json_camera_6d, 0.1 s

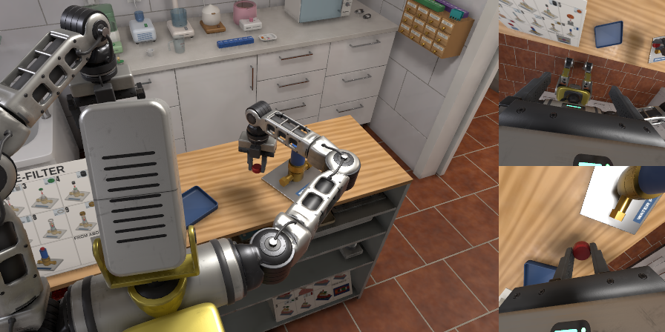R 24 4 1197, -1 73 68, 97 17 -17, 31. L -277 -83 767, -1 73 69, 94 -23 26, 110. Base. Camera 931, 1 -73 -68
{"right": {"position": [0.024, 0.004, 1.197], "rotation": [0.241, -0.660, 0.711, 0.970, 0.174, -0.168], "gripper": 0.031}, "left": {"position": [-0.277, -0.083, 0.767], "rotation": [-0.348, -0.645, 0.680, 0.937, -0.233, 0.259], "gripper": 0.110}, "base": [0.000, 0.000, 0.000]}

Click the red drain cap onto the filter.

{"right": {"position": [0.059, -0.037, 1.178], "rotation": [0.241, -0.659, 0.712, 0.970, 0.171, -0.170], "gripper": 0.021}, "left": {"position": [-0.277, -0.083, 0.767], "rotation": [-0.348, -0.645, 0.680, 0.937, -0.233, 0.259], "gripper": 0.110}, "base": [0.000, 0.000, 0.000]}
